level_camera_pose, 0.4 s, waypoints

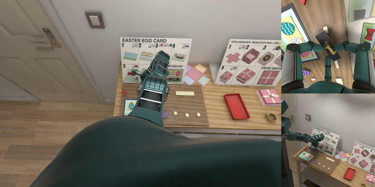R 33 760 437, -11 99 -4, 75 11 65, 34, tips 0 -25 136, 23 13 136, -21 12 135. Base. Camera 811, 0 88 47, 100 0 0
R508690359489599496575511565034t500500500i500500500m500500500 B500500500

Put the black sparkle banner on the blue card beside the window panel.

R508688357508599487565505575030i497498499
